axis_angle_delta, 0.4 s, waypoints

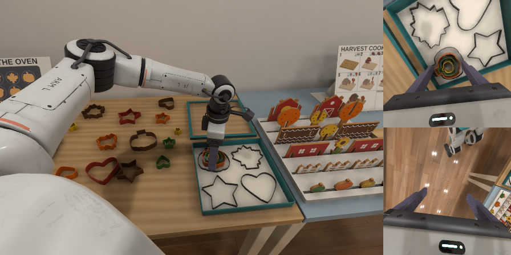R 300 -370 324, 0 0 -100, 56 83 0, 128. L 524 283 27, 0 0 -100, -87 -50 -1, 93. Base. Head 40 40. Camera 135 55 528, 58 49 -64, 65 -76 0

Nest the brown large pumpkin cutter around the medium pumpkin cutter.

right position: 0.0 0.0 0.0
left position: -0.7 1.7 4.3
base: 0.0 0.0 0.0
head: -0.1 0.0
